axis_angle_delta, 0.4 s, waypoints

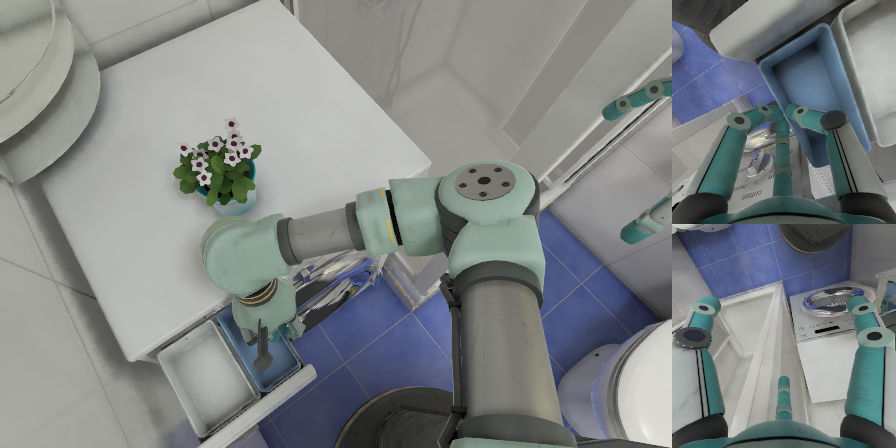R 452 23 1144, 0 0 -100, 0 100 0, 142, tips 0 -82 147, 71 41 147, -71 41 147. L 288 411 795, -21 -16 -96, -72 69 4, 4, tips 0 11 146, 7 -6 146, -7 -7 145. Camera 201 323 1466, 40 4 -92, 16 -99 3

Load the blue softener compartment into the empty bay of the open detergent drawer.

right position: 0.0 0.0 0.0; rotation: 0.50 -0.86 0.09 0.1
left position: 0.0 0.0 2.9; gripper: 3.7; thumb: 0.0 1.7 0.0; index: 1.6 -0.7 0.0; middle: -1.5 -0.7 0.1
